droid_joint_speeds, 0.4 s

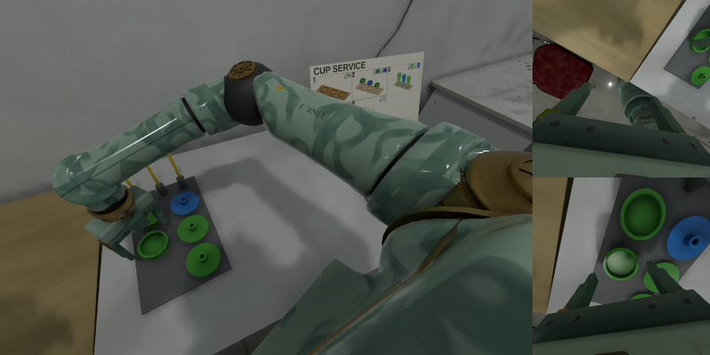R joints 102 7 -108 80 118 -87 78, 515 1 62, -1 -1 -100, 35 -94 1, 87. L joints 128 66 -100 135 145 -113 105, 366 257 245, 0 0 -100, -2 -100 0, 102. Torso joints 245. Base. Head -43 49. Camera 164 -53 521, 48 -45 -75, -68 -73 0

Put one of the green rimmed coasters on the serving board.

[-0.03, 0.00, -0.01, -0.02, -0.02, 0.02, -0.01, 0.21, 0.00, 0.00, 0.00, 0.00, 0.00, 0.00, 0.00, 0.07, 0.000, 0.000, 0.000, 0.000, 0.00, 0.00]
